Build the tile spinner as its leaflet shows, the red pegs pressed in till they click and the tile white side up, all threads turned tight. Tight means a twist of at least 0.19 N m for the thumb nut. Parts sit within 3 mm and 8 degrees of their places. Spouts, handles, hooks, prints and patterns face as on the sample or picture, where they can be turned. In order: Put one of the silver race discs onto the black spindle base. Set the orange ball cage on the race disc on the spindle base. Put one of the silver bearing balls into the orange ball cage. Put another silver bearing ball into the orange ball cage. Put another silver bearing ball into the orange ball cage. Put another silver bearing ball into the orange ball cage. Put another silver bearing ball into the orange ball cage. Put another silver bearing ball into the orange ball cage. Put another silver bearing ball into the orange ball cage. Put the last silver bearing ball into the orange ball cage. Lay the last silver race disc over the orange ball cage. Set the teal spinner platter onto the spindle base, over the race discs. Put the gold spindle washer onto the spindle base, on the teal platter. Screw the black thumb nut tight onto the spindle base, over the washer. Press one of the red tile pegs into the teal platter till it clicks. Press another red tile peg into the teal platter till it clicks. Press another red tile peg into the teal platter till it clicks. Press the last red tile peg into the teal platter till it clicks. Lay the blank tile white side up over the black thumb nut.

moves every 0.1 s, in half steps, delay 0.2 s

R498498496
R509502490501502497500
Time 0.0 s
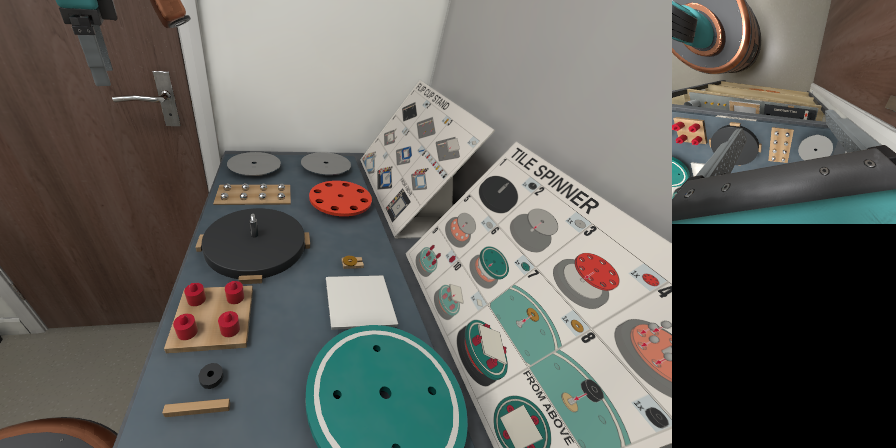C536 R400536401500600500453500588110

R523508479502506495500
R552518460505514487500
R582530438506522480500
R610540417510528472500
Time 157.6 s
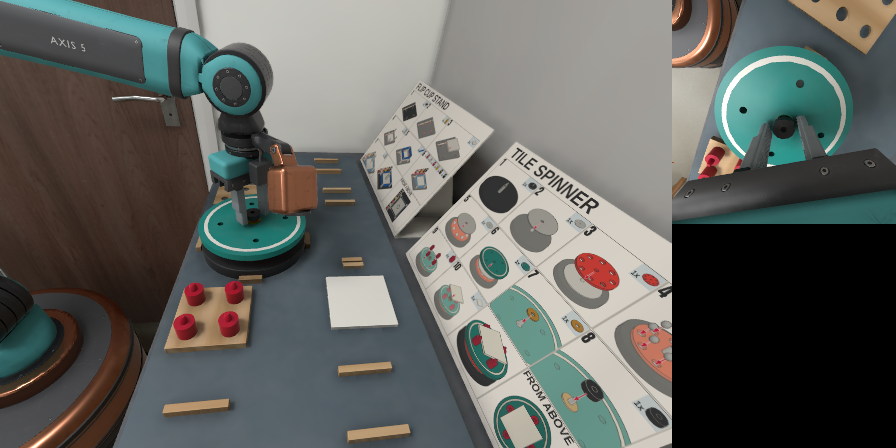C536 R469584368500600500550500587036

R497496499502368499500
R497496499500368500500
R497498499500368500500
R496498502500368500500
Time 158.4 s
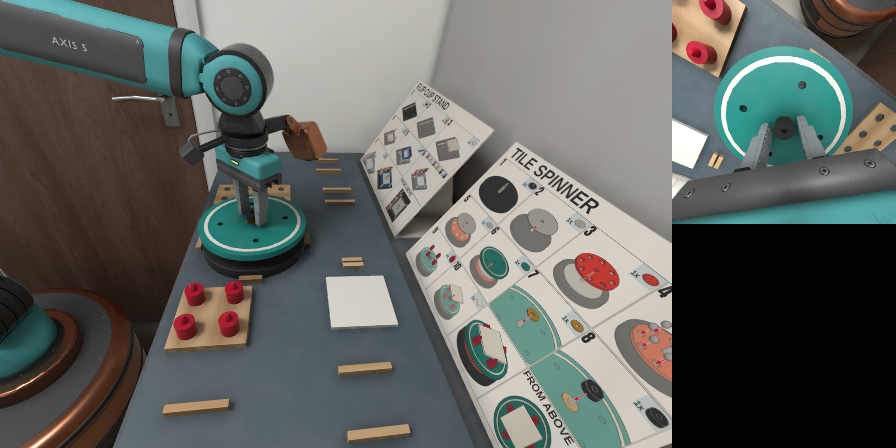C536 R469584368500600500410500544036

R498498501500368500500
R497498499500368500500
R497496499500368500500
R498498501498368501500
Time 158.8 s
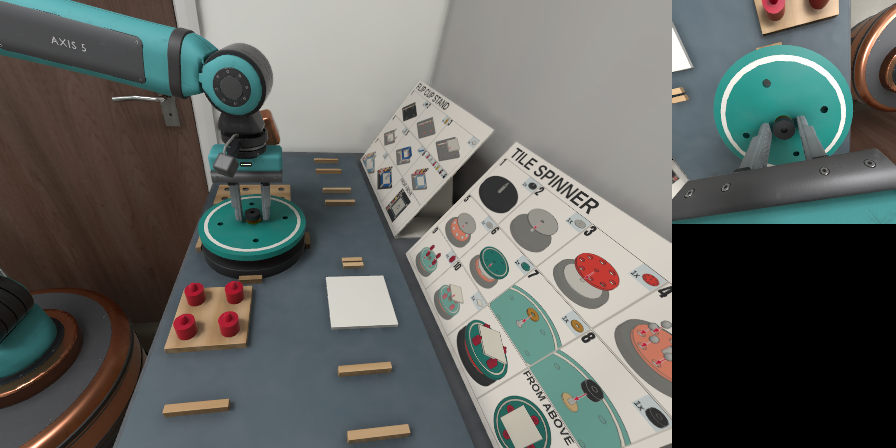C536 R469584368500600500406500466036

R498496501498368501500
R498498501498390501500
R496496502500432500500
hold
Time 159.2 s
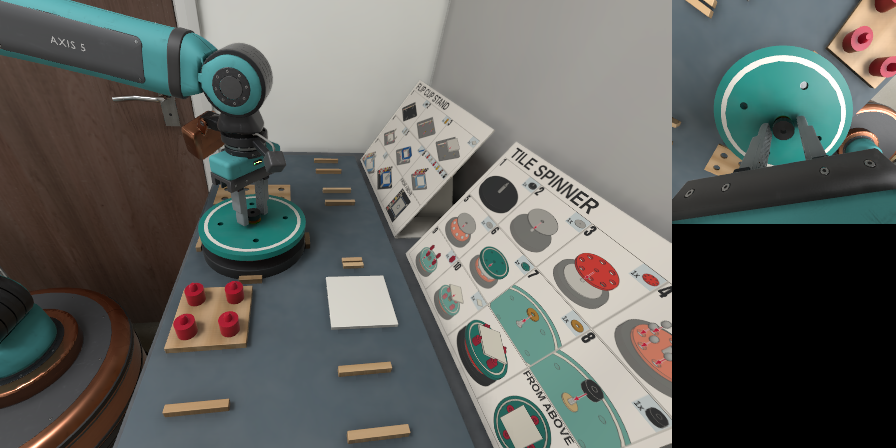C536 R469584368500600500461500408036

hold
R498498501
hold
hold
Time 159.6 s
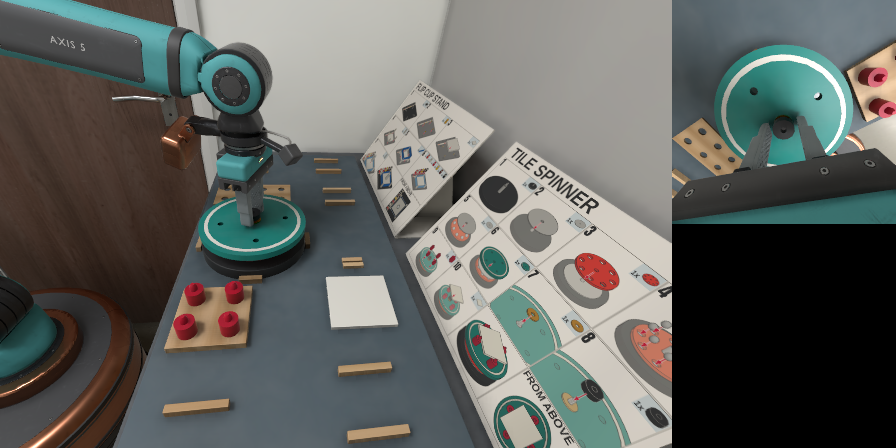C536 R469584368500600500480500402036

R498498501500544500486
R498498501500590500500
R498498501500626500500
R497498499500632500500
R498498501500632500500
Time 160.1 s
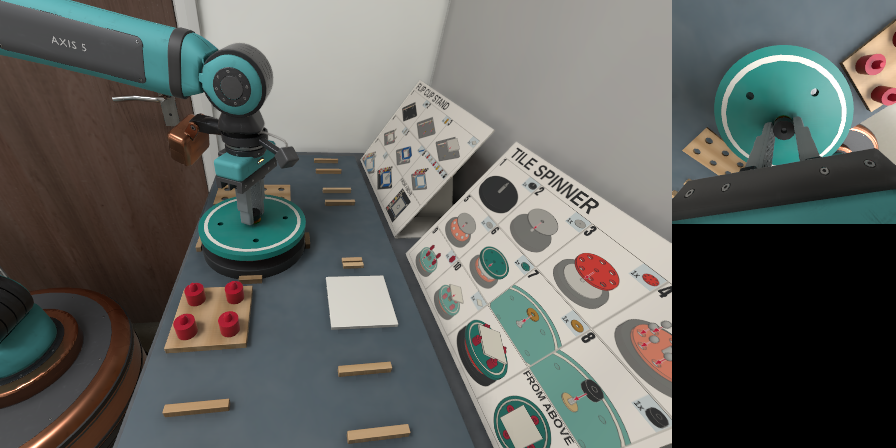C536 R469584368500600500449500414027

R498498501500632500500
R498498501500618500500
R498498501500590500500
R498498501500562500500
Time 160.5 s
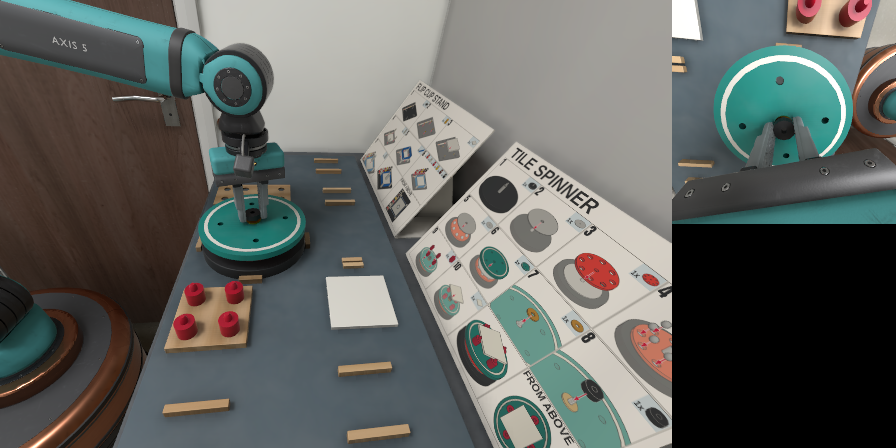C536 R469584368499600500403499478027

R498498501500548500500
R498498501500544500500
R498498501500544500500
R498498501500546500500
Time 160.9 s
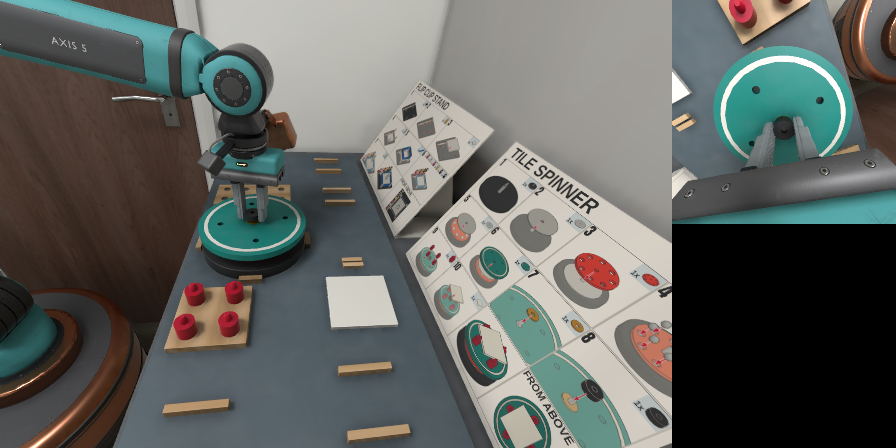C536 R469584368500600500402500519026

R498498501500570500500
R498498501500600500500
R498498501500624500500
R498498501500630500500
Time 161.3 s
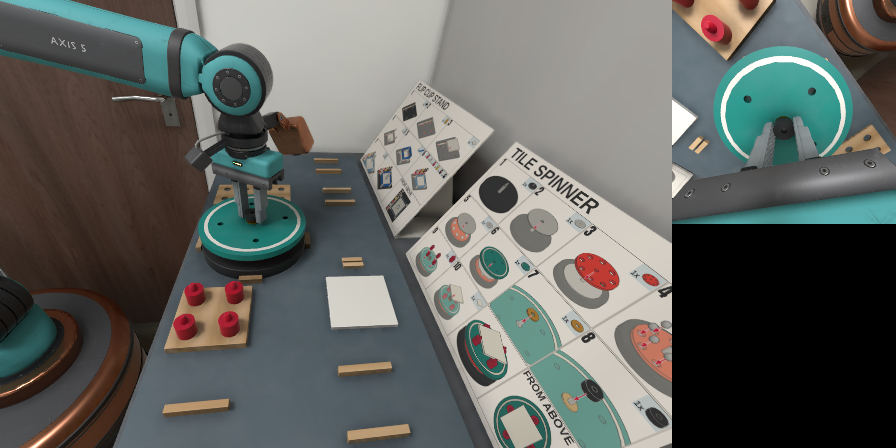C536 R469584368500600500414500552026

R498498501500614500500
R498498501500586500500
R498498501500560500500
R500498500500548500500
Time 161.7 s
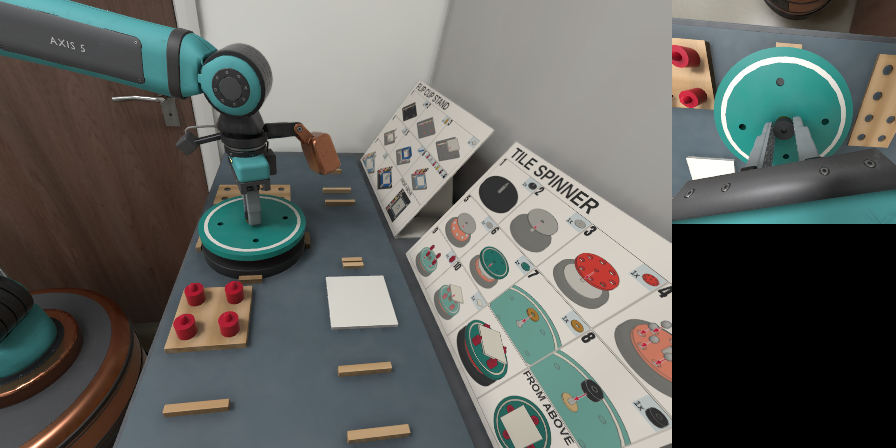C536 R469584368500600500472500596026

R500498500500544500500
R500498500500544500500
R500498500500546500500
R500498500500570500500
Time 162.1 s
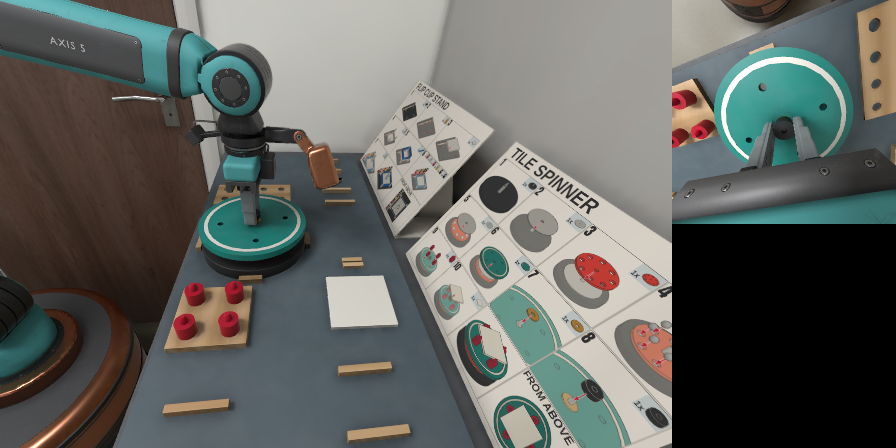C536 R469584368500600500503500600026

R500498500500598500500
R500498500500622500500
R500498500500630500500
R499498498500616500500
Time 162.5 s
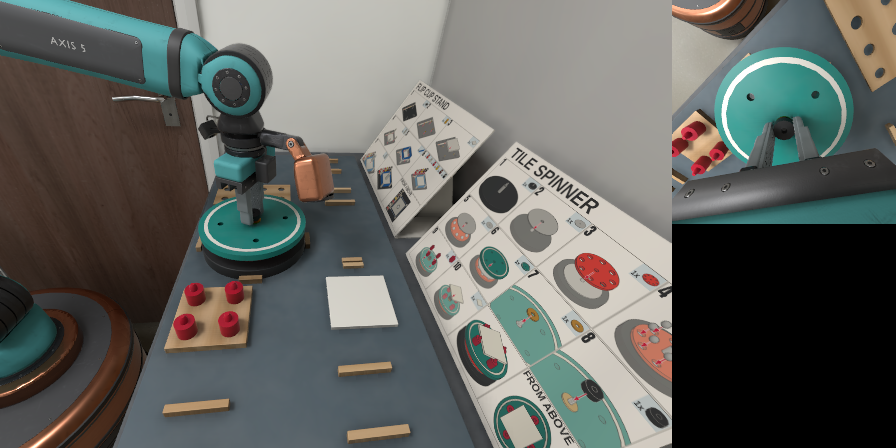C536 R469584368500600500548500588026

R499498498499586498500
R499498498499560498500
R499498498499546498500
R499498498500544500500
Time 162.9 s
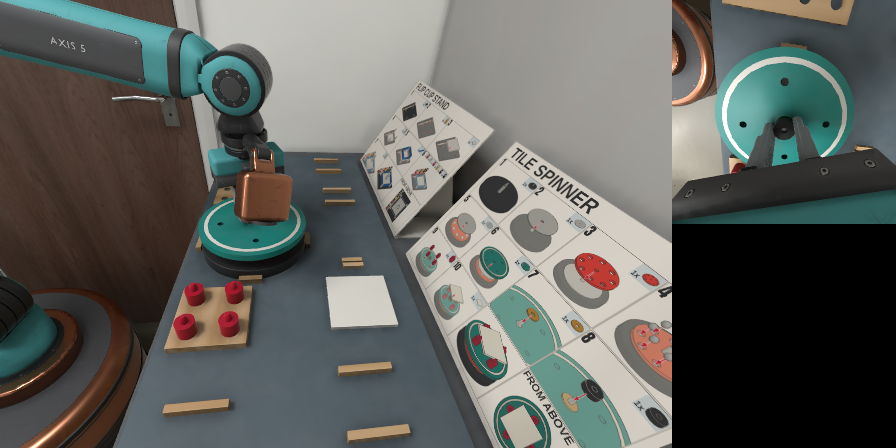C536 R469584368500600500592500540026

R499498498500544500500
R499498498500546500500
R499498498500570500500
R497498499500598500500
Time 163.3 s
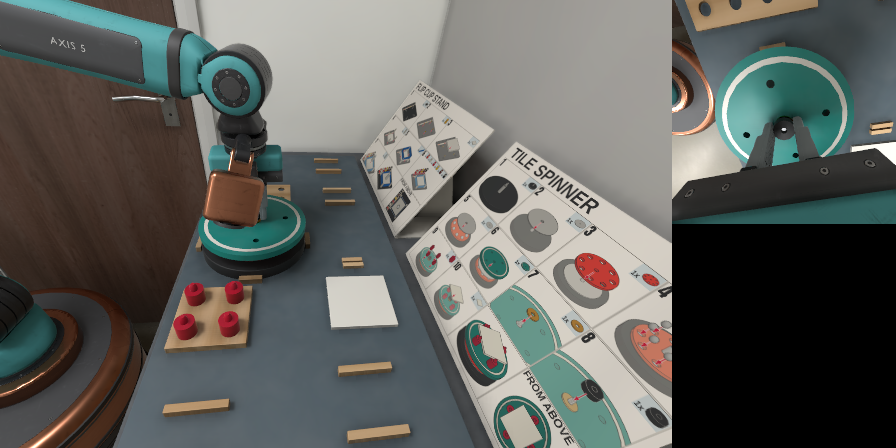C536 R469584368500600500599500513026

R497498499498622501500
R497498499498630501500
R497498499498632501500
R497498499500632500500
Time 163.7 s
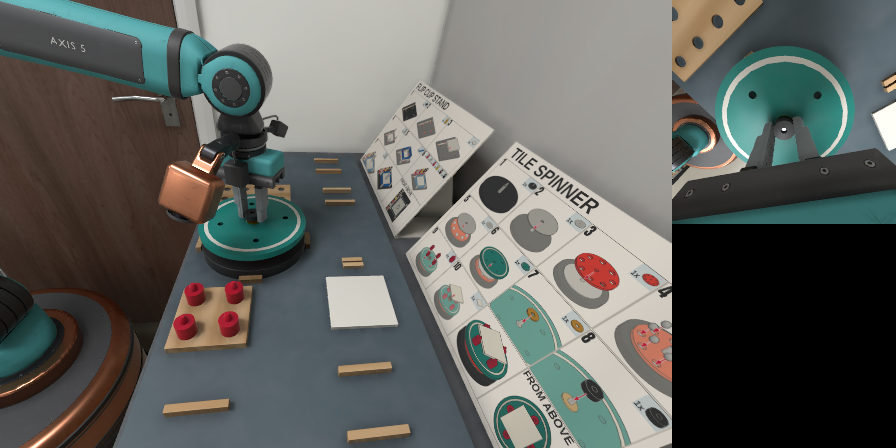C536 R469584368500600500589500454026

R497498499500614500500
R497498499500574500500
hold
hold
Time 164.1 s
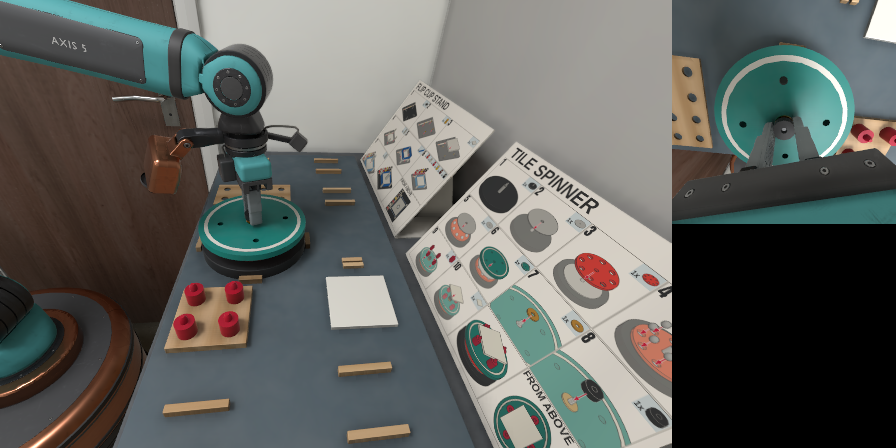C536 R469584368500600500532500405026

hold
R497498499500454500510
R497498499500408500500
R497496499500374500500
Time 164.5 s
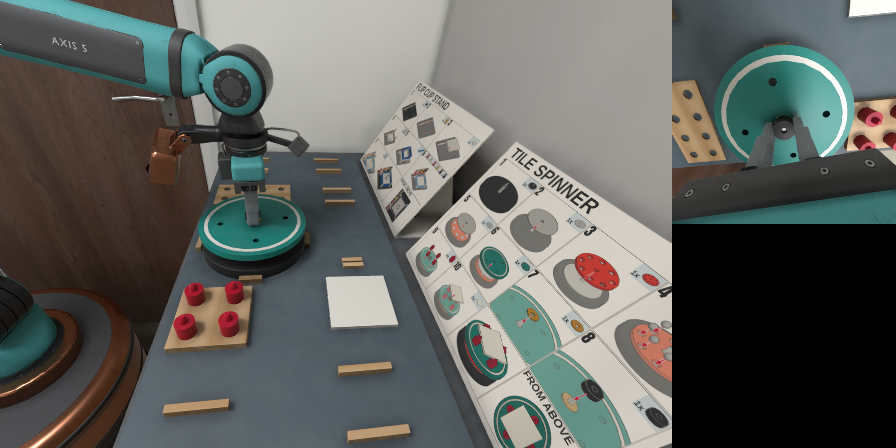C536 R469584368500600500526500403028

R498496501500368500500
R496496502499368498500
R496498502499368498500
R496498502499368498500
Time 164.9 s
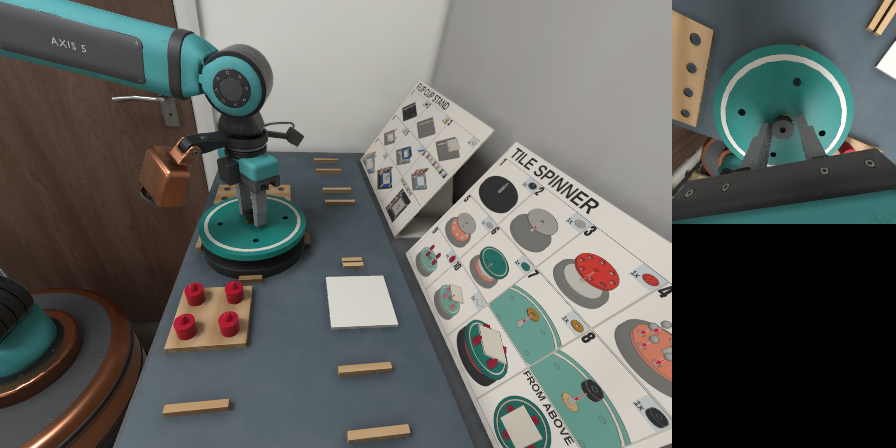C536 R469584367500600500584500445036

R498498501500368500500
R498498501500368500500
R498496501500370500500
R496496502499370498500
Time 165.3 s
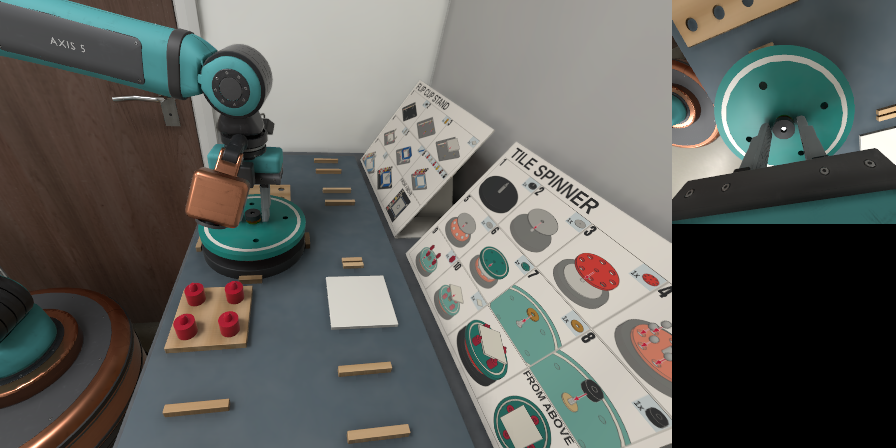C536 R469585368500600500597500524036

R496496502501368497500
R496498502501368497500
R498498501500368500500
R498498501500370500500
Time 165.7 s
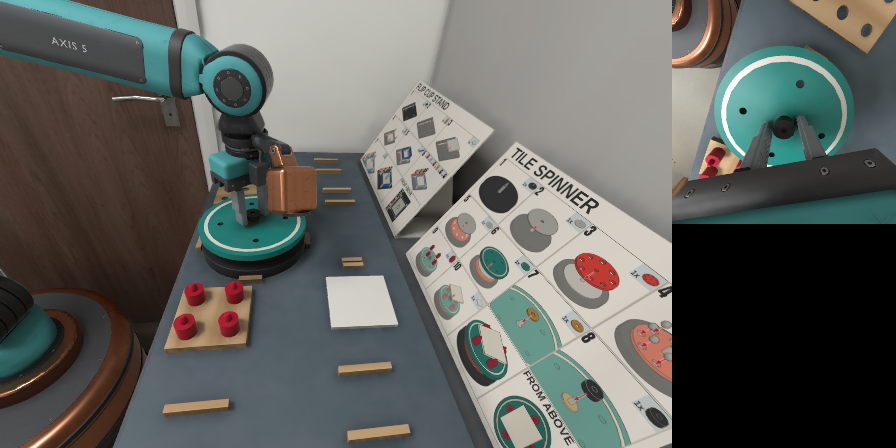C536 R469584368500600500549500587036

R498496501500368500500
R497496499502368499500
R497496499502368499500
R497498499500370500500
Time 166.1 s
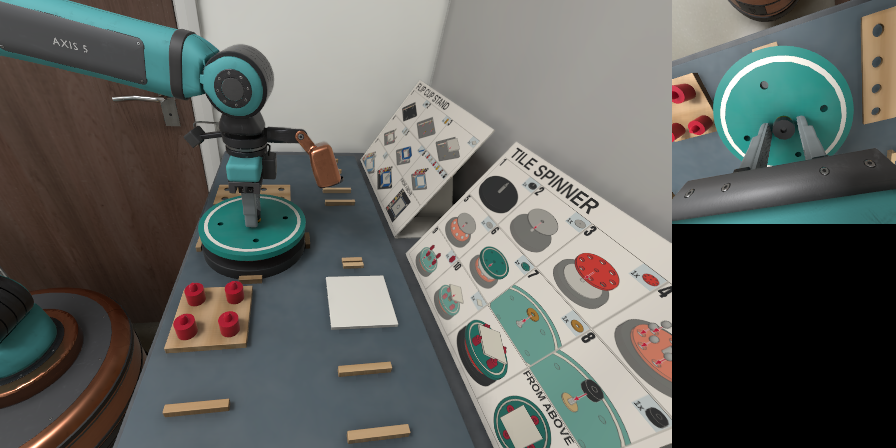C536 R469584368500600500471500596036

R496498502500370500500
R496498502500368500500
R496496502500368500500
R498498501500368500500
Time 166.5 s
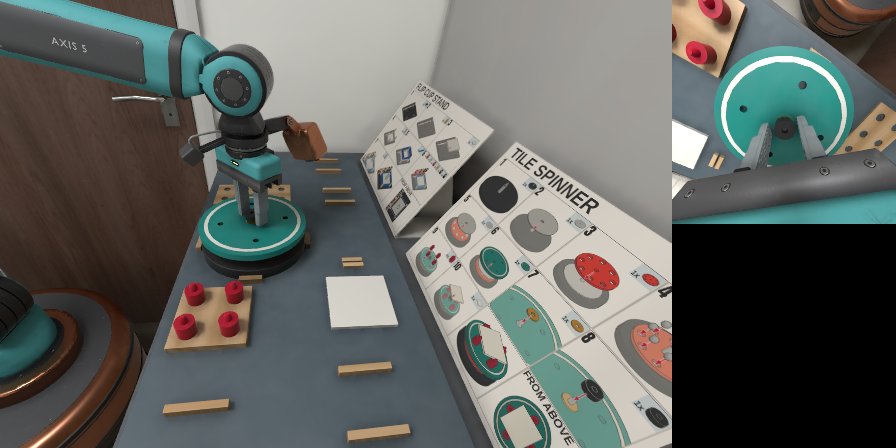C536 R469584368500600500411500545036

R498498501500368500500
R498498501501368502500
R497496499501370502500
R498496501500370500500
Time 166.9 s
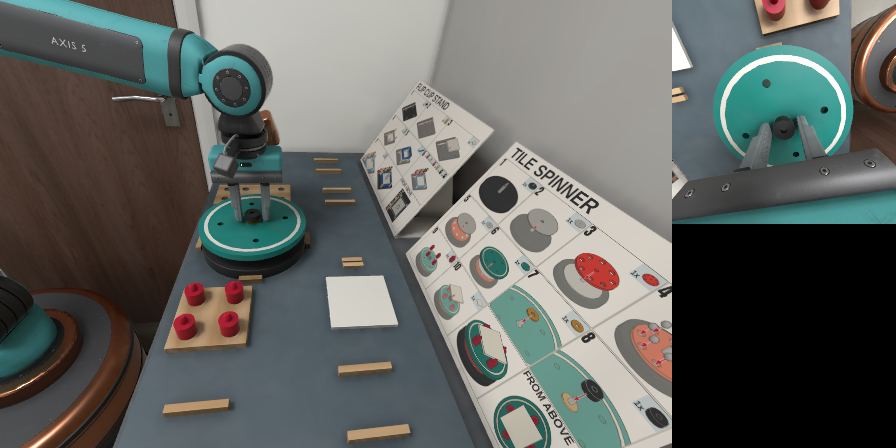C536 R469585368500600500406500465036

R498498501500368500500
R498498501500388500500
R498498501498432501500
hold
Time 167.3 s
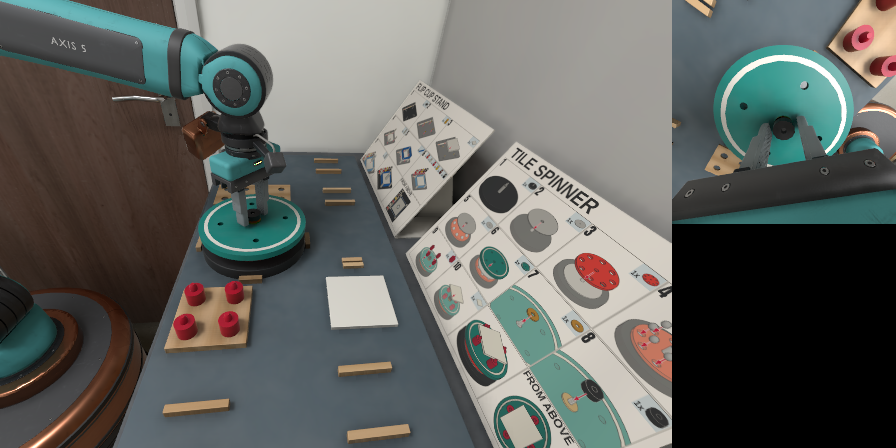C536 R469584368500600500461500408036

hold
R496496500500500500500
hold
hold
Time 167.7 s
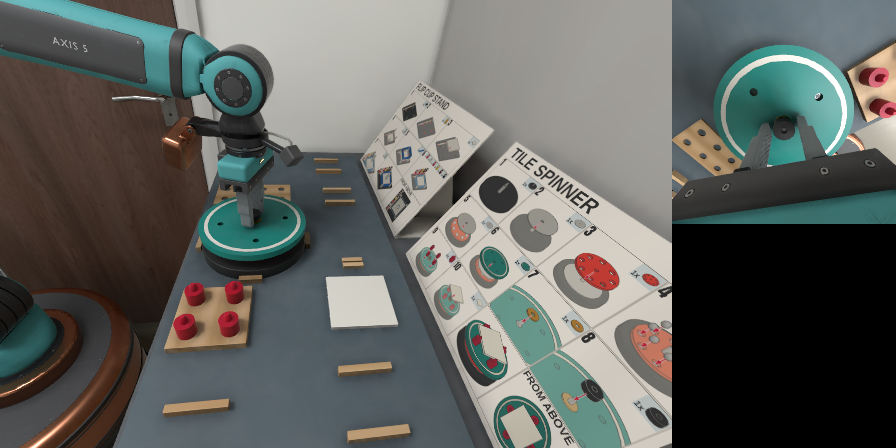C536 R469585368500600499480499402036

R498498501
R498498501500520500486
R498498501500564500500
R498496501500604500500
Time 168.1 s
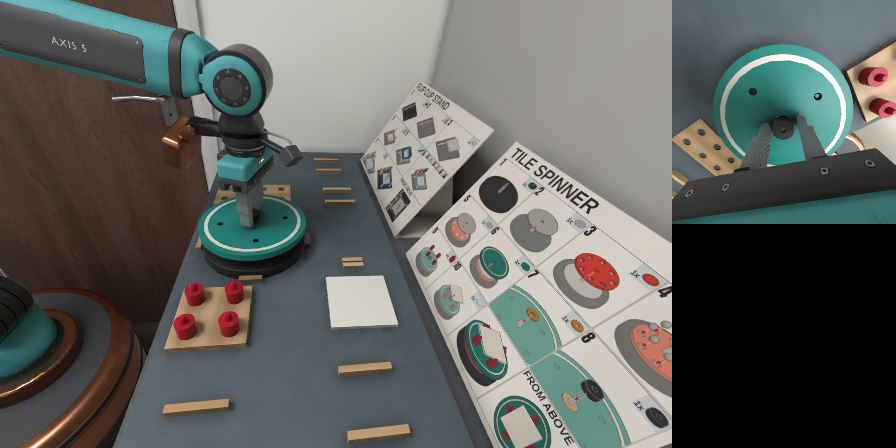C536 R469584368500600500478500403029

R498496501500626500500
R498496501500632500500
R498496501500632500500
R498496501500632500500
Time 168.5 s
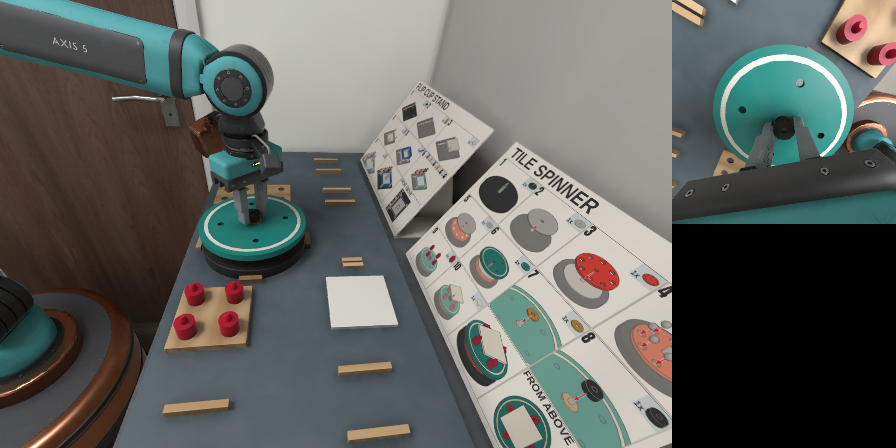C536 R469585368499600500421500439028

R498496501500632500500
R498496501500632500500
R498496501500612500500
R498496501500584500500
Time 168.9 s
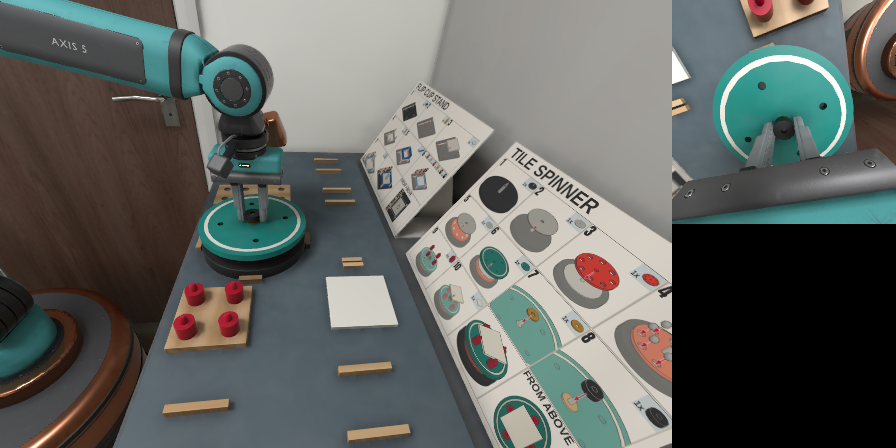C536 R469585368500600500401500516028

R498496501500558500500
R498496501500548500500
R498496501500544500500
R498496501500544500500
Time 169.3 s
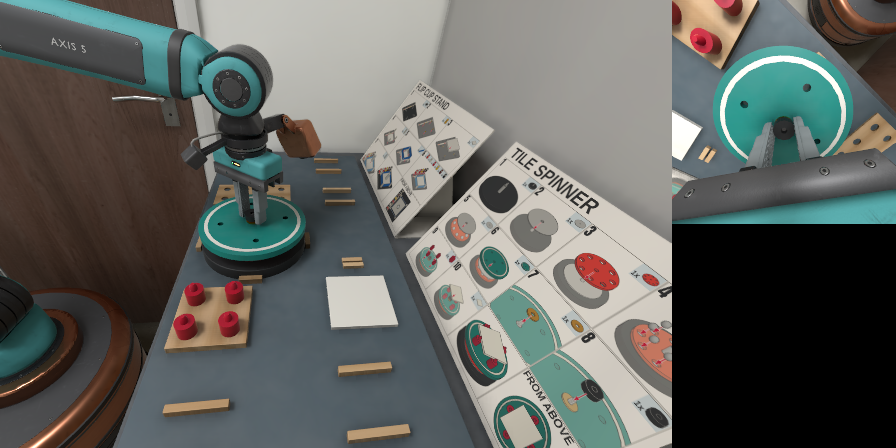C536 R469585368500600500418500558028

R498496501500550500500
R498496501500576500500
R498496501500604500500
R498496501500624500500
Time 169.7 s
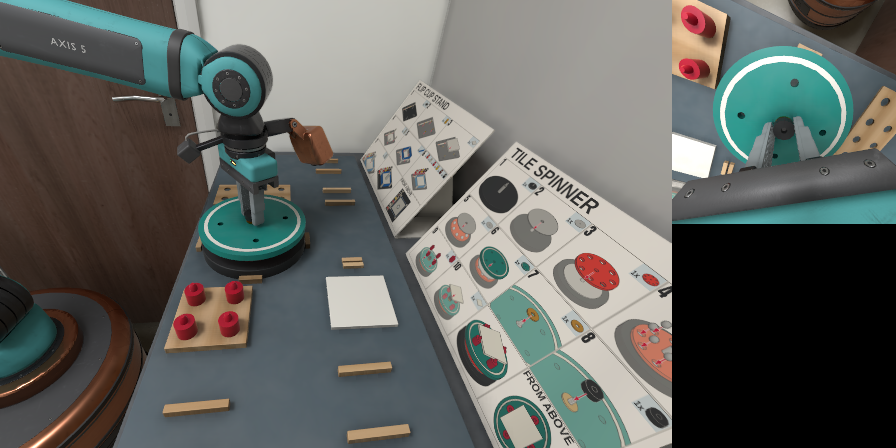C536 R469585368500600500442500581028

R498496501500630500500
R498496501500632500500
R498496501500632500500
R498496501500632500500
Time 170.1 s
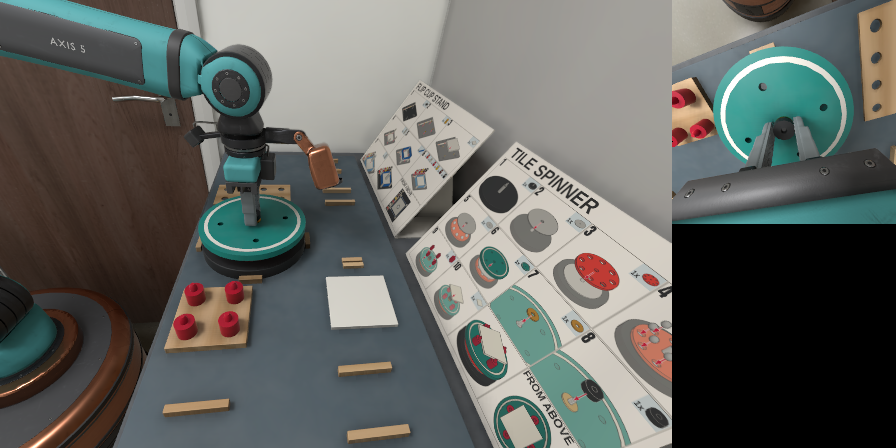C536 R469585368500600500516500599028

R498496501500632500500
R498496501500620500500
R498496501500592500500
R497496499500564500500
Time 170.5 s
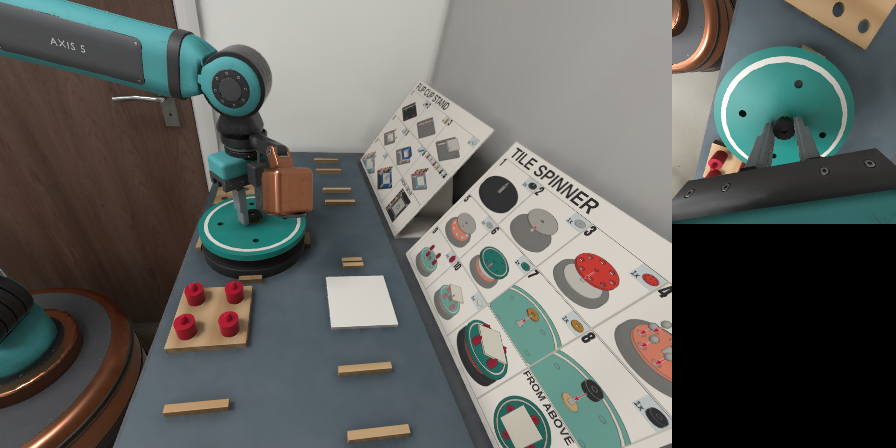C536 R469585368500600500582500557028

R498498501500484500500
hold
hold
hold
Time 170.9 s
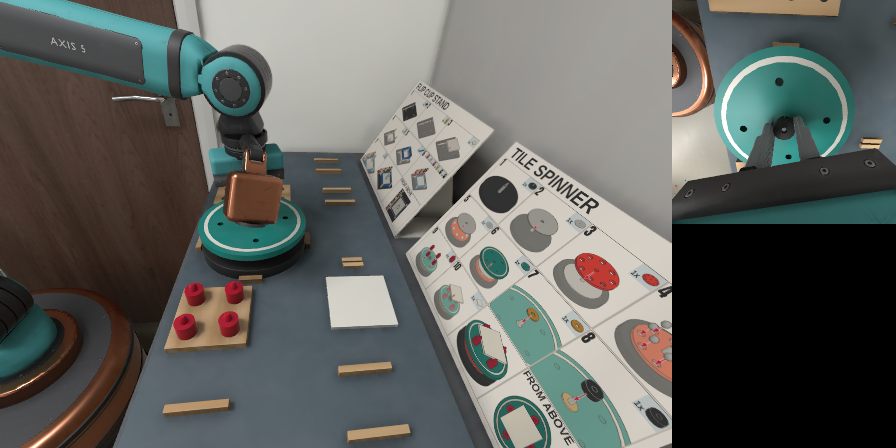C536 R469585368500600500587500549028

hold
R498498501500498500490
hold
R498498501500500500500
R498498501500508500500
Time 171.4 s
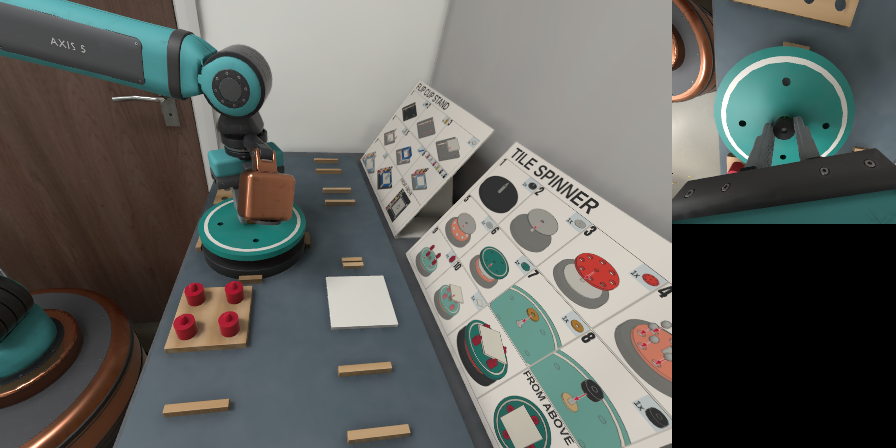C536 R469585368500600500586500551027

R498498501500514500500
R498498501500520500500
R497498499500520500500
hold
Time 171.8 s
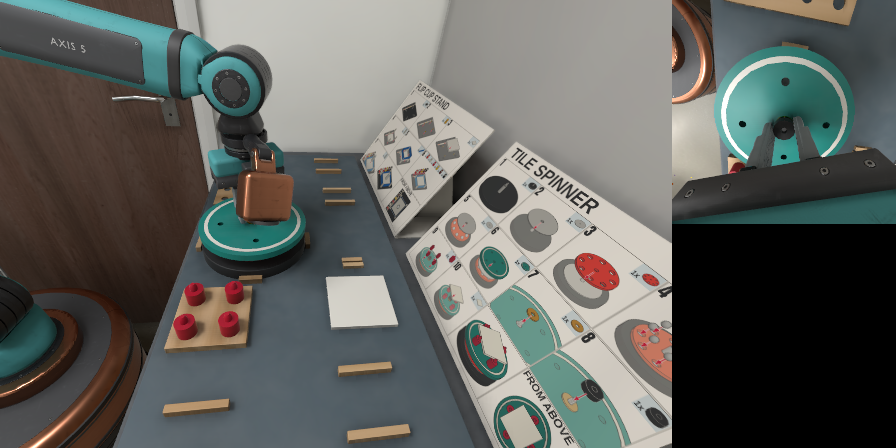C536 R469585368500600500588500547027

R497498499500508500500
hold
hold
R498498501500502500517
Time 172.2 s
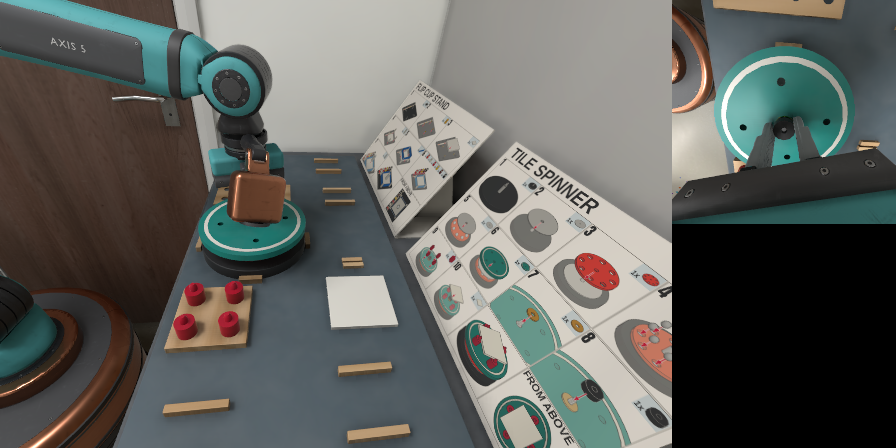C536 R469585368500600500591500541027

hold
hold
hold
hold
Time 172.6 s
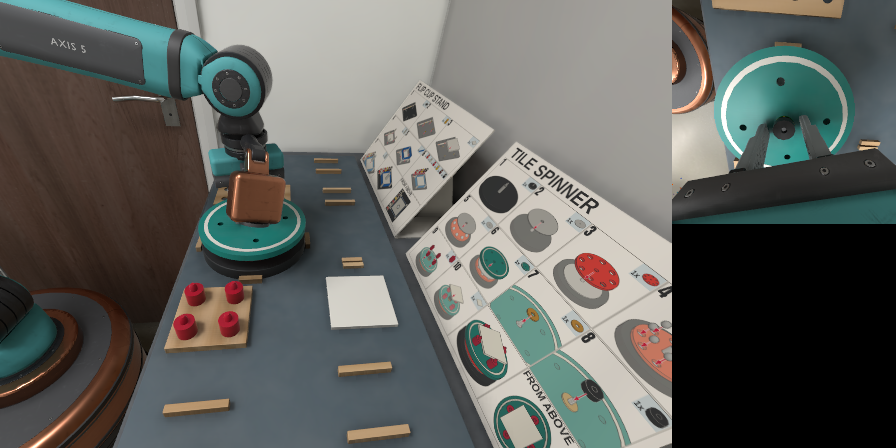C536 R469585368500600500591500541044

R498494501
R498490501
R497478499
R497466499
R497458493500490500500
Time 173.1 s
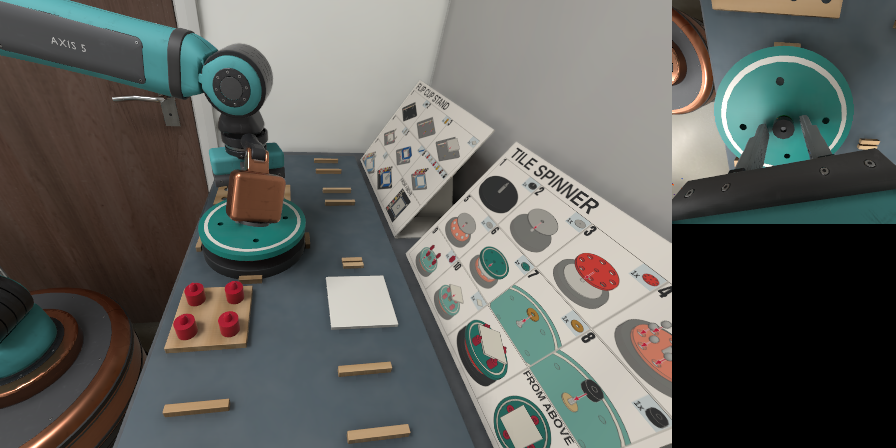C536 R469584368500600500591500541044

R496458482500478500500
R497470464500456500500
R498484446500436500500
R498500431500418500500
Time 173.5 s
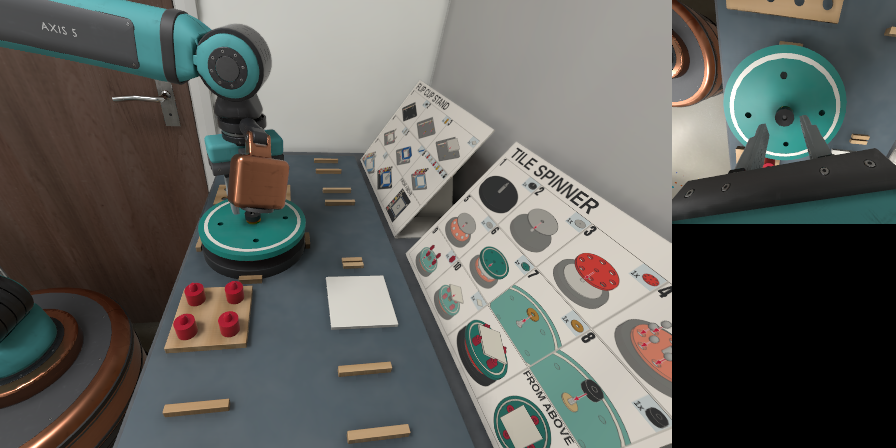C536 R469577365500600500586500551044

R498510420499406498500
R496516417499400498500
R496518417499398498500
R497520418500406500500
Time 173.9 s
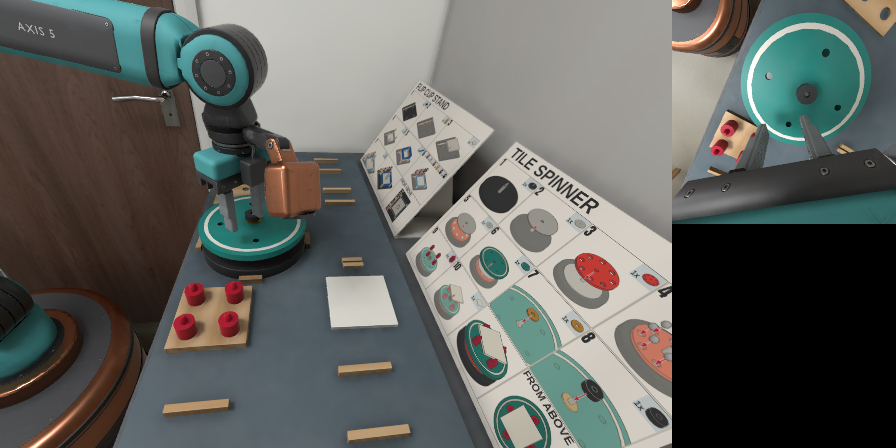C536 R469578352500600500547500588044

R498520420500418500500
R498524431500438500500
R498530444497458499500
R497538462497476499500
